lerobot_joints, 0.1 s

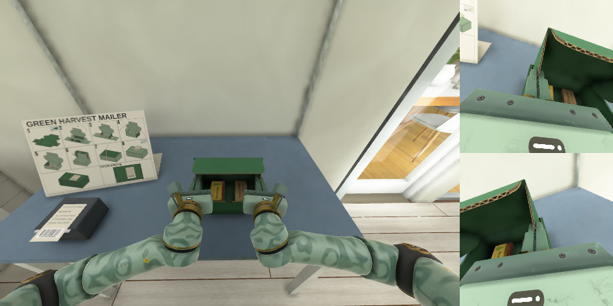R joints 51 30 -79 124 4 -111 119, 520 -99 131, 98 -5 -20, -6 -100 -5, 2. L joints 40 29 -66 126 -3 -102 105, 519 109 133, 98 4 -22, 5 -100 5, 2. Torso joints 259. Base. Head 0 39. Camera 183 0 525, 78 0 -63, 0 -100 0
{"right_j1.pos": 51.3, "right_j2.pos": 30.1, "right_j3.pos": -78.5, "right_j4.pos": 124.4, "right_j5.pos": 3.7, "right_j6.pos": -110.6, "right_j7.pos": 119.1, "right_grip.pos": 2, "left_j1.pos": 40.1, "left_j2.pos": 29.2, "left_j3.pos": -66.0, "left_j4.pos": 126.3, "left_j5.pos": -3.1, "left_j6.pos": -101.5, "left_j7.pos": 105.3, "left_grip.pos": 2, "t1.pos": 259.1, "forward.pos": 0.0, "left.pos": 0.0, "turn_left.pos": 0.0, "pan.pos": 0.0, "tilt.pos": 39.0}

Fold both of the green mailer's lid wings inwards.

{"right_j1.pos": 50.1, "right_j2.pos": 30.7, "right_j3.pos": -83.2, "right_j4.pos": 120.5, "right_j5.pos": -3.8, "right_j6.pos": -107.2, "right_j7.pos": 123.9, "right_grip.pos": 0, "left_j1.pos": 38.8, "left_j2.pos": 30.6, "left_j3.pos": -70.1, "left_j4.pos": 122.3, "left_j5.pos": -11.7, "left_j6.pos": -96.6, "left_j7.pos": 110.6, "left_grip.pos": 0, "t1.pos": 258.3, "forward.pos": -0.1, "left.pos": 0.0, "turn_left.pos": 0.0, "pan.pos": 0.1, "tilt.pos": 39.0}
